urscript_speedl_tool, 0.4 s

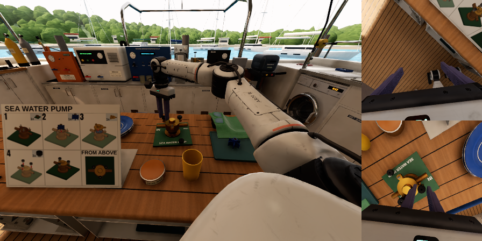R -91 338 565, 0 100 0, -79 0 62, 34. L -468 287 0, 0 100 0, 69 0 72, 128. Base. Head -46 33. Camera 446, 0 54 84, 100 0 0

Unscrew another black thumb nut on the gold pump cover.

speedl(in_tool([0.000, 0.000, -0.001, -0.01, 0.00, 1.08]), a=5) # right
rq_move(187) # right
speedl(in_tool([0.000, 0.000, 0.000, 0.00, 0.00, 0.00]), a=5) # left
rq_move(0) # left
set_base([0.000, 0.000, 0.000])
set_head([0.00, 0.00])
